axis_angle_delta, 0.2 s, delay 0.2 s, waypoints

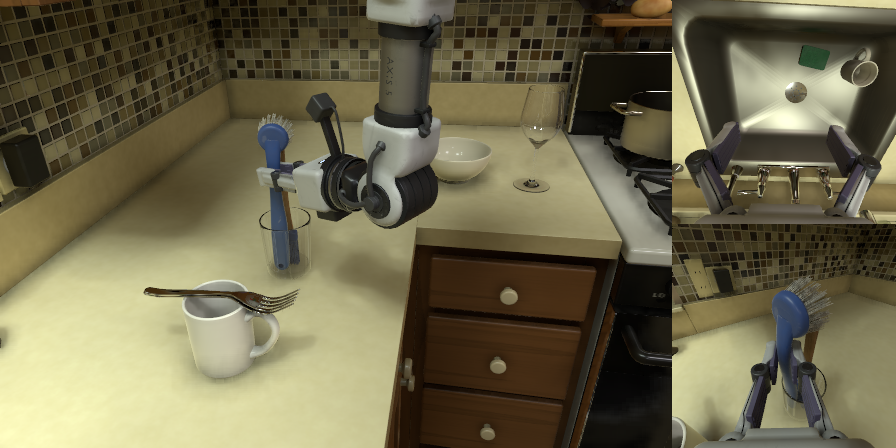R 652 -349 186, 83 -53 -18, -53 -84 4, 13. L 680 248 205, 0 0 -100, 0 100 0, 96. Camera 426 276 461, 20 -86 -48, -98 -20 -3

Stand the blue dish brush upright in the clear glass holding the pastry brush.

right position: 0.0 0.0 -0.1; rotation: 0.97 -0.17 0.18 0.1; gripper: 5.0
left position: 0.0 0.0 0.0; rotation: -0.10 -0.99 -0.07 0.1
